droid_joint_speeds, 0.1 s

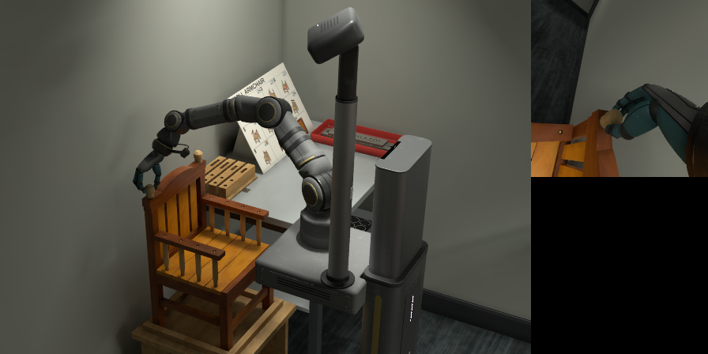R joints 25 48 36 71 7 47 -63, 609 63 525, 0 -1 -100, 57 82 -1, 23, tips 11 21 105, 19 58 106, 4 57 105. Torso joints 569. Base. Camera -811 1866 1782, 43 -77 -47, -87 -49 0

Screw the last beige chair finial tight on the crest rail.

[-1.11, -0.63, -1.28, 0.64, -0.25, -0.95, 2.31, 0.89, 0.005, 0.020, -0.010, -0.004, -0.013, -0.010, -0.001, -0.009, 0.004, 0.000, 0.000, 0.000, 0.00]
